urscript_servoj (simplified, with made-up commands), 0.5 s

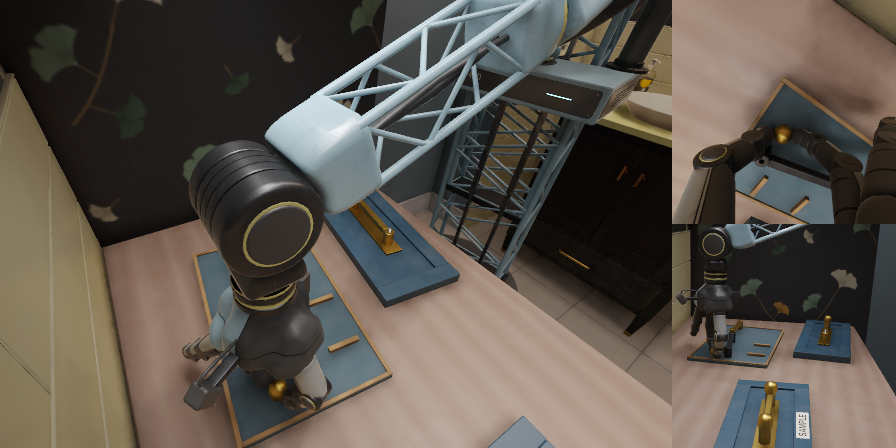R joints -27 79 -46 49 50 67 66, 951 162 31, 0 0 -100, 26 -96 0, 22, tips 0 -25 176, 30 121 160, 0 21 178, -30 124 158. Torso joints 599. Base. Camera 1058 355 461, -56 -55 -61, -73 68 5
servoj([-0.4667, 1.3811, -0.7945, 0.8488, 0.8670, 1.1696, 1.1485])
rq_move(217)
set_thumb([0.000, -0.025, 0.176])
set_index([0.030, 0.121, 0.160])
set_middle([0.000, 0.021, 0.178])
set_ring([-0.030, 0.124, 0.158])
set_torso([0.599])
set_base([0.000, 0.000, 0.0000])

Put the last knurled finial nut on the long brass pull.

servoj([-0.4835, 1.3335, -0.8261, 0.8720, 0.8687, 1.2104, 1.1418])
rq_move(244)
set_thumb([0.000, -0.017, 0.174])
set_index([0.030, 0.106, 0.171])
set_middle([0.000, 0.010, 0.174])
set_ring([-0.030, 0.108, 0.170])
set_torso([0.598])
